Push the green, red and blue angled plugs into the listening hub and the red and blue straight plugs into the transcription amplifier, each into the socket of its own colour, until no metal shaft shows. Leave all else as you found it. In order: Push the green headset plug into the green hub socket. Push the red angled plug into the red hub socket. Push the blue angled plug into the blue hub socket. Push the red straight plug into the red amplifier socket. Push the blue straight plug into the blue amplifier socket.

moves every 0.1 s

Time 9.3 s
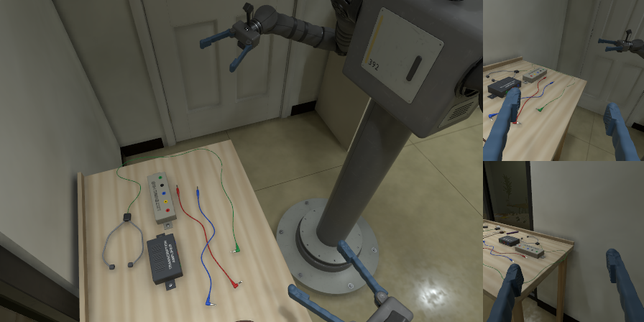C551 R479644475433512427427478564124e602662530 L537652305439517578578497562124e654636286

R500500500500500500460 L500500500500500500460
R498502495502500500460 L500500500500500499460
R495505487505500499460 L499500499500500498460
R489510471512499497500 L498499499501501497500
R483516454518498495500 L497499498502501495460
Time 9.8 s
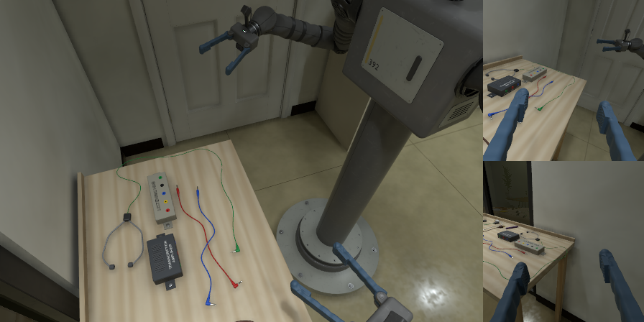C551 R476646470433518428426475562092e599661532 L537651305440518578579495562089e654636286

R478521440524496493460e432484530 L495498496503502492460
R476523433526495493460 L493497495503502490460
R476523433527495493460 L492496494503503488460
R476522435527495493460 L491496493503503486460
R477521439525495493460 L491496493504503485500
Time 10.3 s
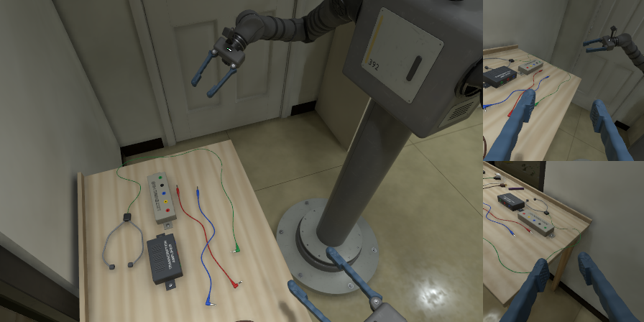C551 R467655443442548435419463545044e566654540 L534650303446523581579481558082e647634284

R478520446523495493477e393459492 L491496493504502484500
R480518452521495493500 L491496493503502485460
R480518455521494493500 L492496493502502485470
R480518453520493493500 L491496493502502484500
R481518449520492492500 L491496493502502484500
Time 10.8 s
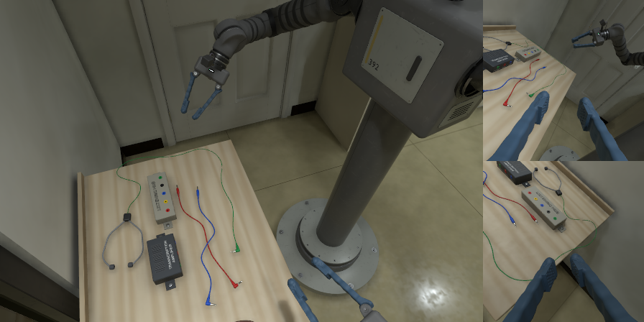C551 R459663423452571448412461528022e528643531 L531649300455530584575461554042e637631281

R486519443519491492500 L490496492503502482500
R493519438519490492500e438482429 L489496491503502481500
R507519435516490494500e447475436 L488495491502502479500
R521518435512490496500e455471444 L488494491501501479500
R533518436509491497500e464471449 L488494491501501478500
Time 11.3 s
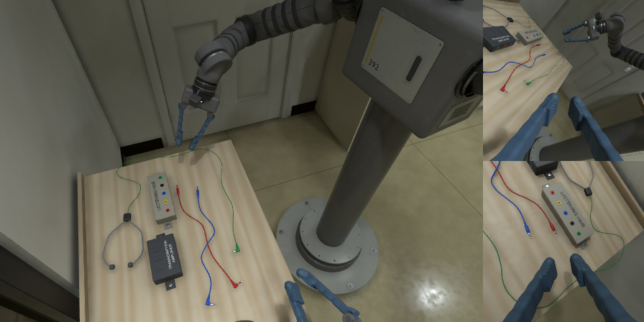C551 R460671398465585460407465507022e504637504 L526647297466538586563440550017e623626280

R540519436506491498500e469471449 L488495490500501478500
R542519436505491498500e473473446 L487495490500501478500
R543520437505491497500e478476442 L488494491499500479500
R543519437505491497500e483478437 L488494491499500479500
R543519437505491497500e488480433 L489495491499500480500
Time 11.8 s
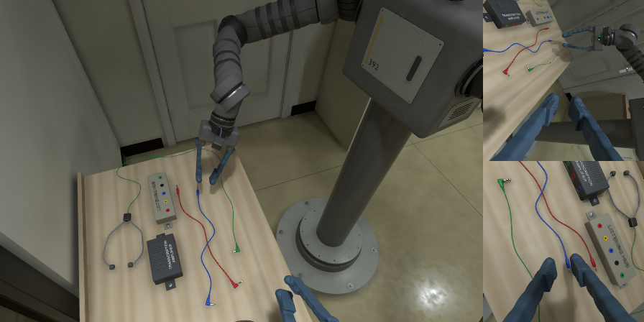C551 R477679372472589464406468493022e494626482 L521645293480545587542424550017e607617280

R544519436505491498500e494485431 L490495492499500482500
R543519436504491498500e499486430 L491496493498499484500
R543518437504491498500 L493496494498499487500
R541517439504492497500 L493497495498500489500
R535515449503493498500e513498443 L495497496498500492500
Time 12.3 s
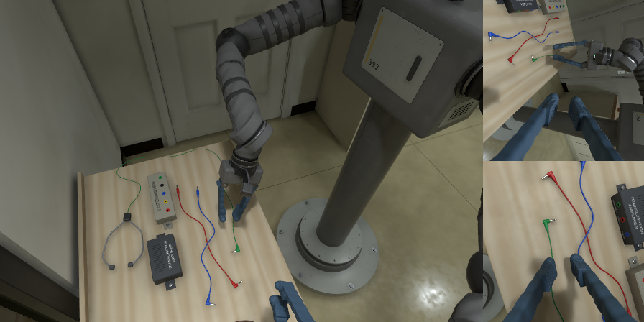C551 R494686347479592467406472480022e494622454 L518643290489550586526418551017e593609284

R527511461502495498500e510493457
R516506477 L498499499499500497500
R508503489500498500500 L499500499
hold
hold
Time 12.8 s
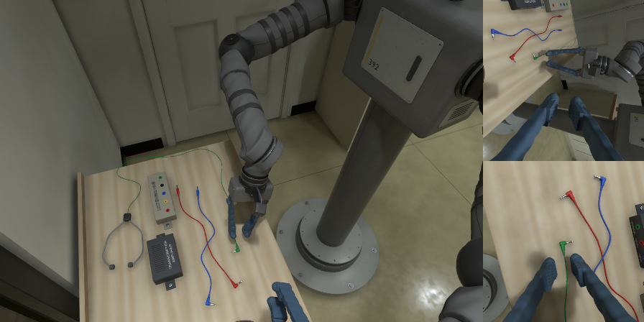C551 R499689339481593468407473476022e497620442 L517643290490551585523418552017e589606286

hold
hold
R499502498503500498495
R498504497507500496500
R497507494514500492500
R496511494519500489500
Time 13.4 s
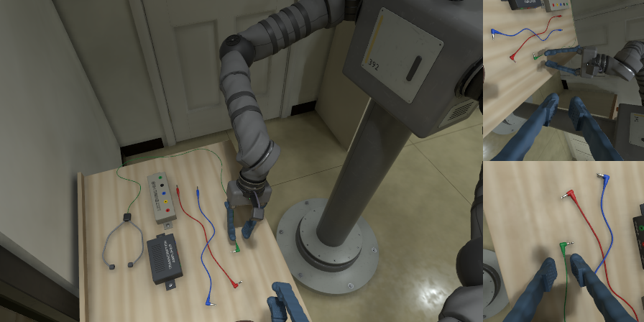C551 R498690338485595473406478474021e498618438 L517643290491551585523418552017e589606286

R496513492521500487500
R497513493521500488500
R499513494516500491500
R500513497510500494500
R499512499
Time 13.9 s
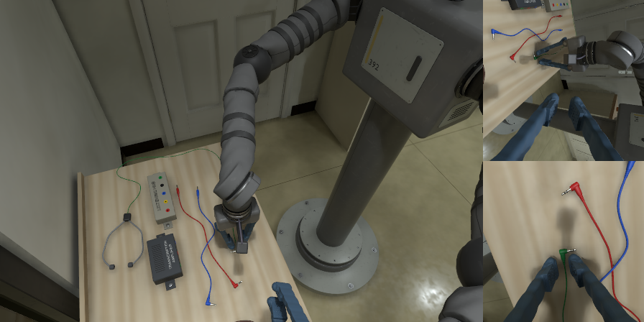C551 R498695336500600498404499471017e508615418 L517643290491551585523418552017e589606286

R499510500
hold
hold
hold
R500504500500500500492
R500504499500500500492
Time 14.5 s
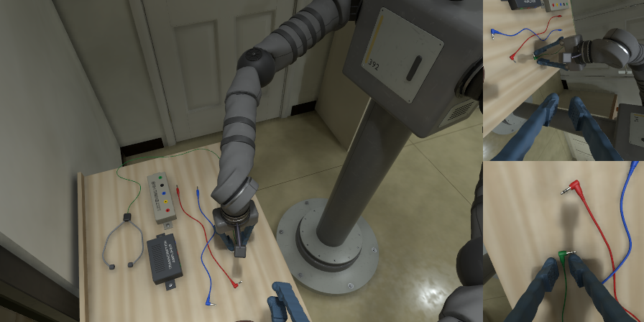C551 R497697336500600500404500471016e510615417 L517643290491551585523418552017e589606286

R500504499500500500492
R500504500500500500493
R501503500
R501502500
R501502500500500500497
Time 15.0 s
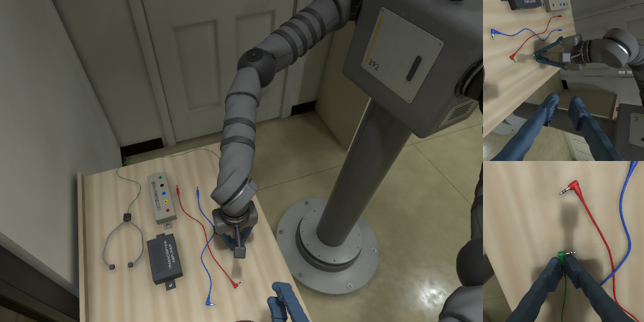C551 R497697336500600500404500471004e510615416 L517643290491551585523418552017e589606286

R501501500
hold
hold
R501496500 L496503506500498501500
R500491500 L491506513499496503500
R497481501497496500500 L482512526499493506500
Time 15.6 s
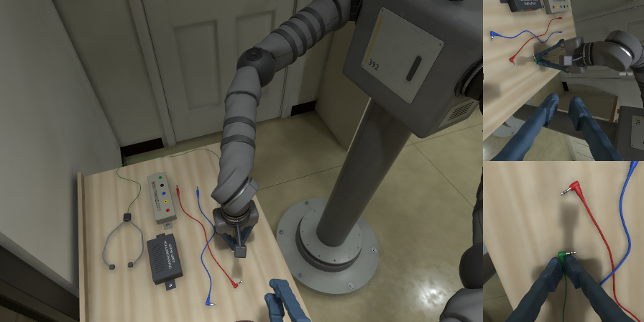C551 R497696336500600500404500471004e510615417 L516644292488552585523418553017e591608285

R493473502494489500500 L473515536498490509500
R484468503487475501500 L465517546498487511500
R477467505481462502500 L461518550498485513500
R470467506475452505500 L460518552498484514500
R467467507471447509500e469506571 L459519553498484514500e519553516
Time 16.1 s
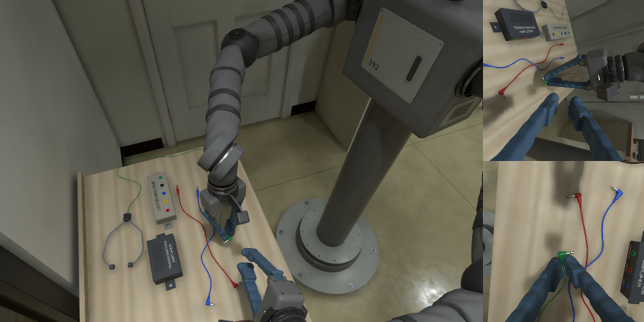C551 R490683337502598478425487435004e499611431 L502652311467552579526424560017e601625285

R465467507469445514500e475511572 L460519554498484514500e514552520
R465467508468445519500e481514569 L460520554498485514500
R464467508468448524500e487515565 L461519552497485514500
R466468508469452526500e493517557 L463518549497486513500
R471473507473461524500 L470515541498488510500
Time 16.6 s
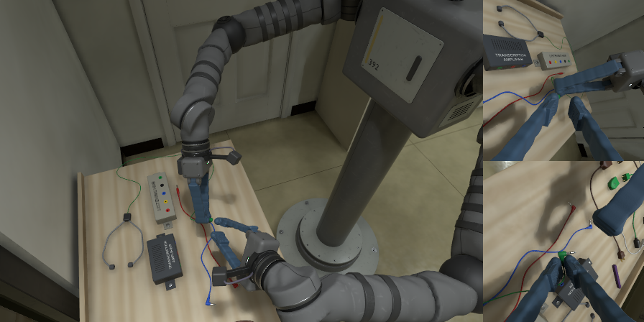C551 R476670340506581442493442419004e491615457 L486660331444547568526432568017e605644294

R477479506479471520500 L478511530499491508500
R486488503487483513500 L487507517
hold
L498501503
hold
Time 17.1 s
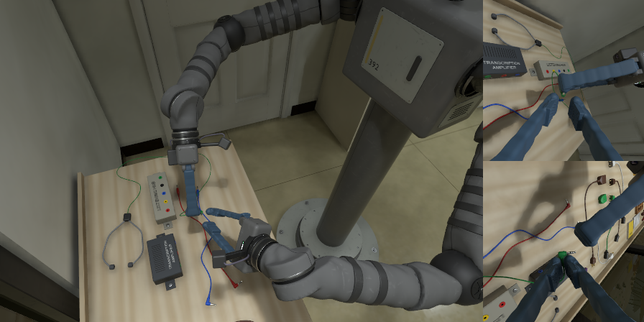C551 R471666341508572431518431429004e491619465 L482662337437544564525434570017e605650299

hold
hold
L497502502500500500496
L494504505
L490507509499499499500
L488508511
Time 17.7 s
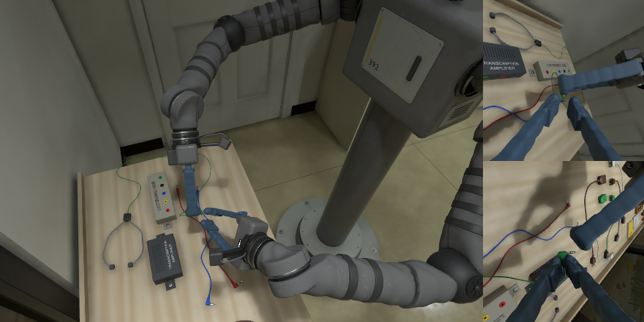C551 R471666341508572431518431429004e491619466 L480663339437545564525434571013e604650300

L489507511
L492505508
L496503505500500500500
hold
hold
hold
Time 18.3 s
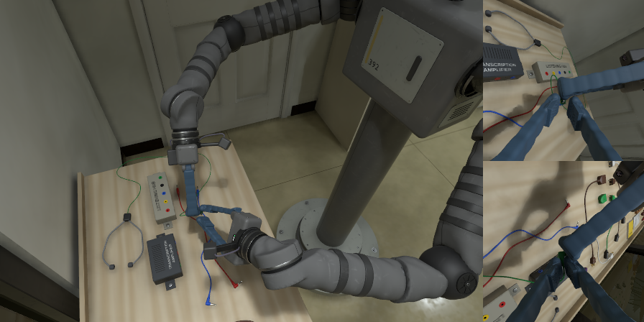C551 R471666341508572431518431429004e491619465 L478665341437545563524434571013e601651302

L500500500500500500488
hold
hold
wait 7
R500500500500500500504
hold
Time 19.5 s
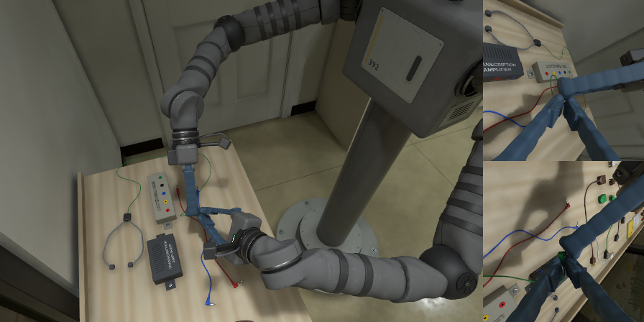C551 R471666341508572431518431430004e491619466 L478665341437545563524434571001e601651302

R499499502
R498497504
R497495506497501498508 L500500500504500498500
R497493510494503494500 L499501500509499496500
R499493512487507486500 L499502500520497491500
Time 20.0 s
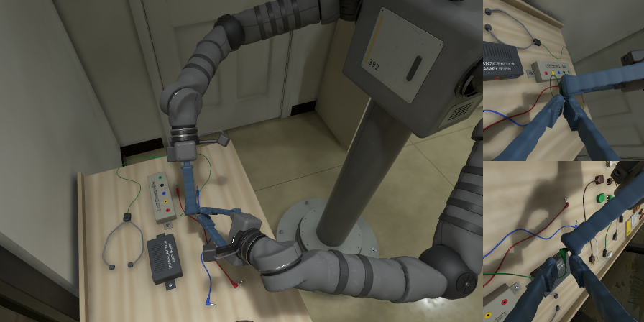C551 R471665343508571430515429431018e491619468 L478665341438544565523431569001e601651302

R501495513479510476500 L499502500532496485500
R504498513473512467500 L499502500542496479500
R507500511470512461500 L499502500548498474500
R509501508469511458500 L499501500549501471500
R510502505469508456500 L499501500549504470500
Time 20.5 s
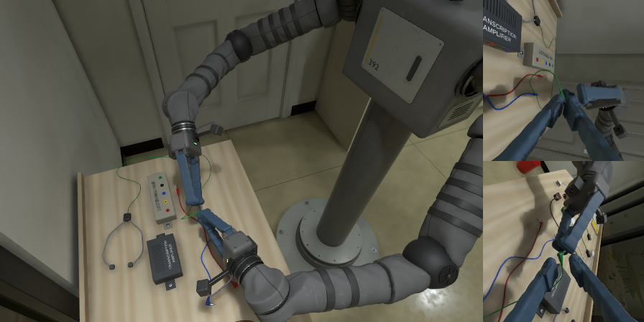C551 R473664347520538410473414458018e500639479 L477666341444521580497403523001e595654308

R509503503472505460500 L499500500543506472500
R508503501477502467500 L499500500534506477500
R506502501484501477500 L500499500522505484500
L500500500
hold
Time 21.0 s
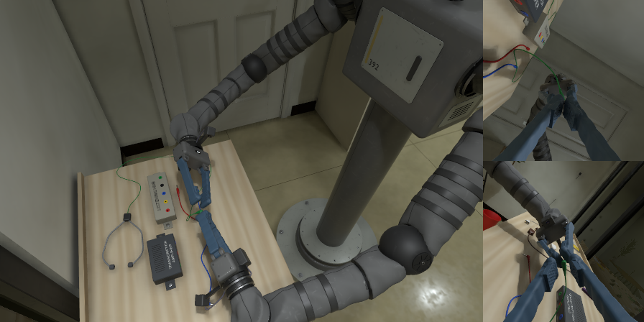C551 R476665348525501403436425483018e512656476 L477666341453498588468407481001e584650313

hold
hold
hold
R501500496499500499500
R502501492499501498500
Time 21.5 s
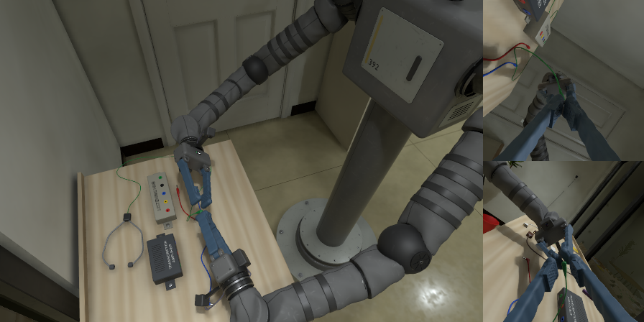C551 R476665347525499403435426484018e512656475 L477666341453498588467408480001e584650313

R503501487498501497500
R503501485498502497500
R503500486
R502499490
R502499494
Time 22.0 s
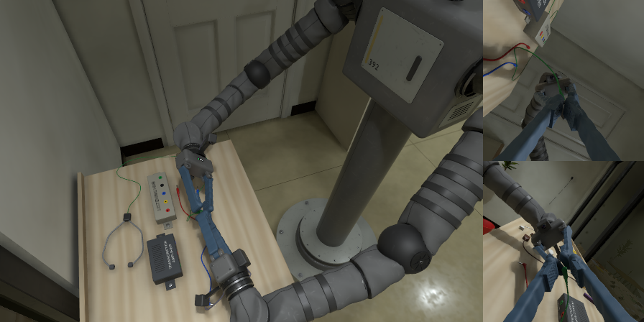C551 R477665343523497403432428486018e514658471 L477666341453498588467408480001e584650313

hold
hold
hold
R500500499500500500482
hold
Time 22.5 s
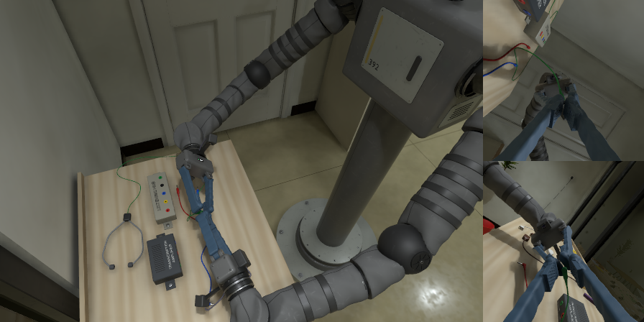C551 R477665342523497403432428486018e514658471 L477666341453498588467408480001e584650313

hold
hold
hold
hold
hold
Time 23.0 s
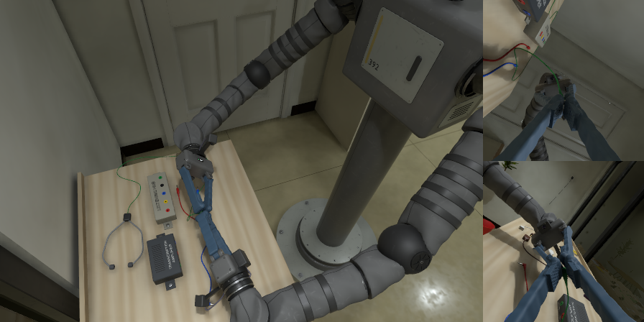C551 R477665342523497403432428486006e514658471 L477666341453498588467408480001e584650313

hold
L500500501501500500510
L500500501501500500508
hold
hold
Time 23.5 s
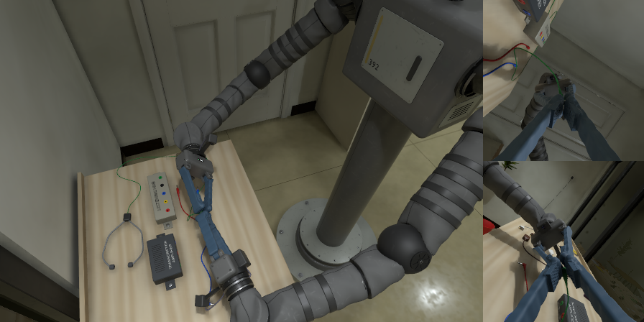C551 R477665342523497403432428486006e514658471 L477666341453497588467408479006e584650313

hold
hold
L501500498500500500508
L504500493
L507500487
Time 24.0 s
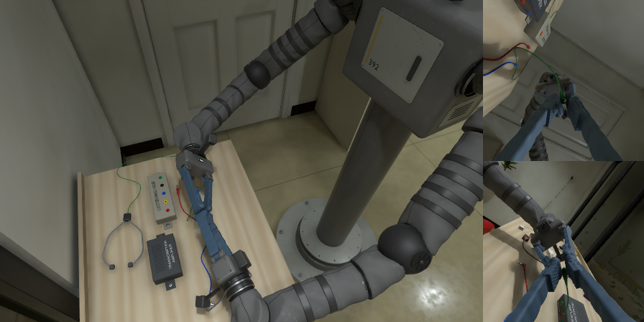C551 R477665342523497403432428486006e514658471 L478666340453497588467408480019e584650313

L509500483
L507500485
hold
L502500496
hold
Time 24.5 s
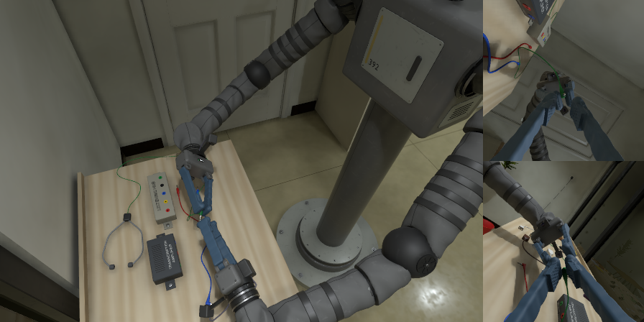C551 R477665342523497403432428486006e514658471 L480666336453497588467408479022e585649311

hold
R497501505506502495500 L501501499
R493502511512504489500 L501501498
R488504520521508481500e478474539 L502501496
R484506527528511475500 L502500495
R481507532532515471500 L503500494
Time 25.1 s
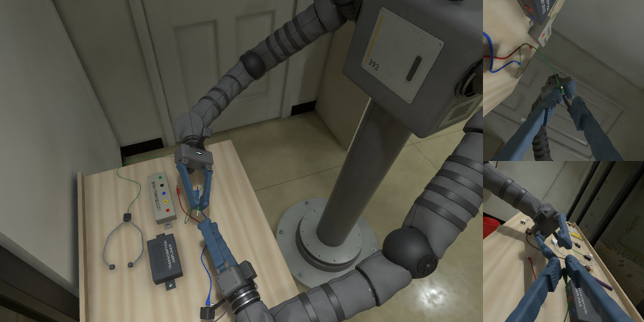C551 R474666347517512402420443479006e509652480 L480666335453497588467408479022e585649310

R480507533532519470500 L504500493
R480507534531522470500 L505500492
R480506533529524472500 L505500490
R480506533528526473500 L506500490
R480506533527528475500 L506500489
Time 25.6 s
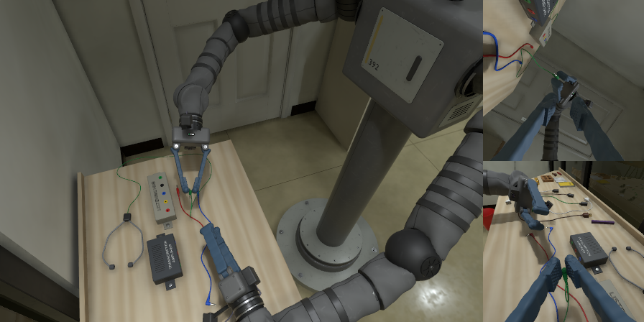C551 R467669359502548412401486490006e495625494 L482666331453497588467408479022e586648309

R479508534526531476500 L507501488
R478510536526535477500 L506501487
R476513538526540477500 L506501487
R475516541527547478500 L506500488
R473518544527552481500 L506500489501500500500
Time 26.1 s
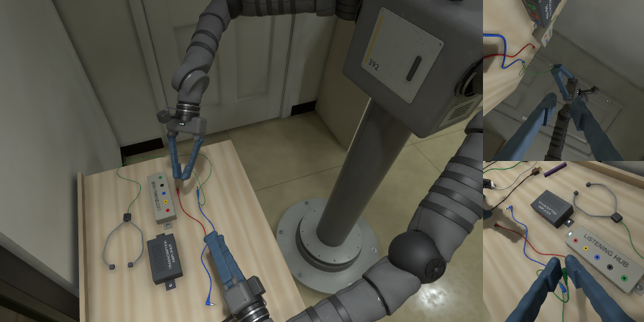C551 R458673374486577438409514538006e490606493 L485667327453497588467408479022e586646307

R473518545527555485500 L506500490
R476516541523551490500 L505500492
R481512533518542494500e494482468 L503500494
R488508522512530497500
R494504512507517499500 L501500499
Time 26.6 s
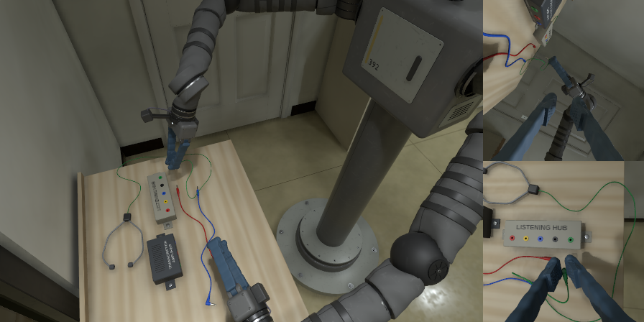C551 R449679389471593477452506587006e488598482 L486667324453496588467408479022e586645306

hold
hold
hold
hold
hold
R495501497
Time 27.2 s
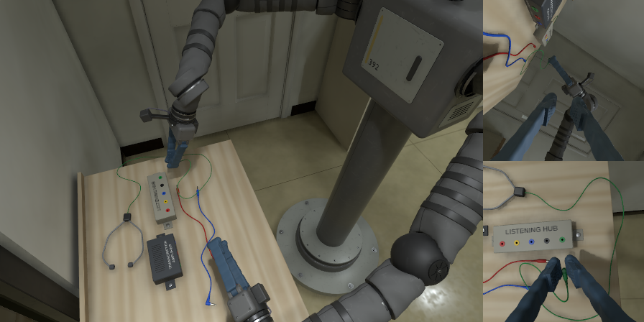C551 R449680390470594482458504591006e488598480 L487667323453496588467408479022e586645306

R488502494
R478504489500501499500
R471506486
R472508488500502500500
R478510491
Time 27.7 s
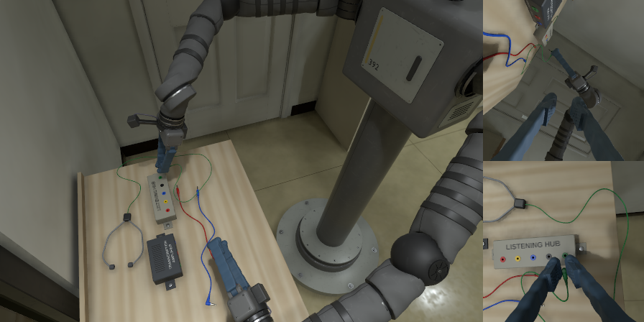C551 R441681386471594483459504591006e487600474 L487667323453496588467408479022e587645306

R487511495
R493511497500500501500
R498509498
R500507499
R500506500
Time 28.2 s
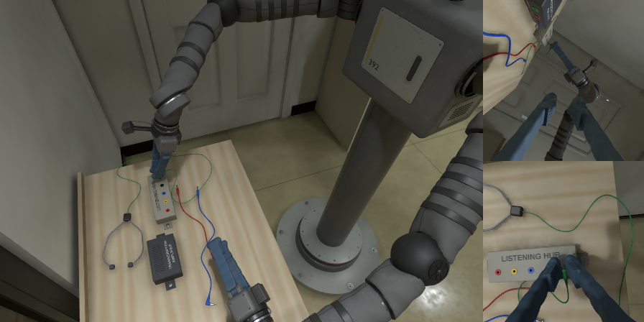C551 R437685385470594483459503591006e488602471 L487667323453496588467408479022e586645306

hold
hold
hold
R500505500
R500507500
